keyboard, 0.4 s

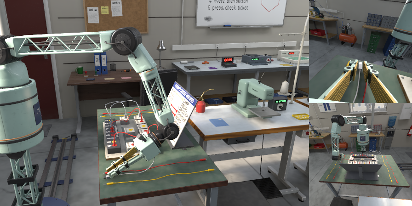R -203 721 1054, -81 49 -31, -36 -1 93, 22. Base. Camera 1556, 0 34 94, 100 0 0

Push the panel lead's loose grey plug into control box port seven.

> f10
